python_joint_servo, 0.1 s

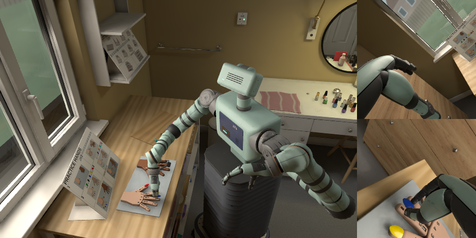R joints 41 27 -35 94 74 -79 7, 498 -49 828, 1 0 -100, 48 88 1, 4, tips 13 27 104, 13 50 105, 5 37 58. L joints -3 83 62 123 131 -90 37, 355 364 1250, 38 -18 -91, -82 38 -42, 81, tips 13 10 103, 18 -89 104, 3 -90 105. Torso joints 253. Base. Camera 783 802 1930, -37 -73 -58, -88 47 -3
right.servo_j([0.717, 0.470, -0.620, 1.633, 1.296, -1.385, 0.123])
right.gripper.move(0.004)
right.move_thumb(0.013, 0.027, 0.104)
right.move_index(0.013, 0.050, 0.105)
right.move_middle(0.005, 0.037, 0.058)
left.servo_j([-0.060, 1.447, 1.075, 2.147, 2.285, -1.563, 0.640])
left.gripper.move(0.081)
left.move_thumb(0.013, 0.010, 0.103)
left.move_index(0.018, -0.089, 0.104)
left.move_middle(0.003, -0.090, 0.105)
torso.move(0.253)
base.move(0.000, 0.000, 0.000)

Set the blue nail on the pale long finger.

right.servo_j([0.717, 0.467, -0.627, 1.613, 1.301, -1.376, 0.084])
right.gripper.move(0.000)
right.move_thumb(0.014, 0.030, 0.103)
right.move_index(0.013, 0.047, 0.104)
